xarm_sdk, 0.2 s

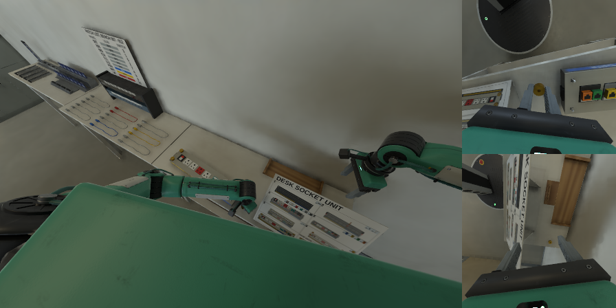R 445 -334 341, 0 0 -100, 100 5 0, 79. L 363 10 57, 1 0 -100, 63 78 0, 23. Base. Head 14 55. Camera 125 15 856, 55 14 -82, 24 -97 0
right.set_servo_cartesian([445.1, -333.9, 341.4, -179.9, 0.1, 92.8])
right.set_gripper_position(608)
left.set_servo_cartesian([363.2, 9.5, 57.2, 179.9, 0.4, 141.3])
left.set_gripper_position(178)
base.move(0.0, 0.0, 0.0)
head.move(14.1, 55.1)

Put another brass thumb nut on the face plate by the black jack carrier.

right.set_servo_cartesian([445.2, -333.7, 341.4, -179.9, 0.1, 92.8])
left.set_servo_cartesian([363.9, 16.9, 97.4, 180.1, 0.1, 150.7])
left.set_gripper_position(2)
base.move(-0.1, -0.2, 0.0)
